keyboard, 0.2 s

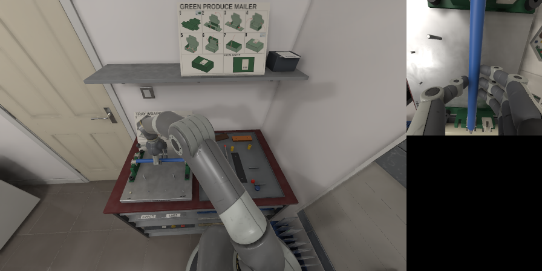R -273 708 518, 0 100 0, -3 0 100, 19, tips 0 -23 175, 30 19 177, 0 19 178, -30 19 177. Base. Camera 816, 0 69 72, 100 0 0

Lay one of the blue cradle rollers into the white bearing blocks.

> f4 w1 x14
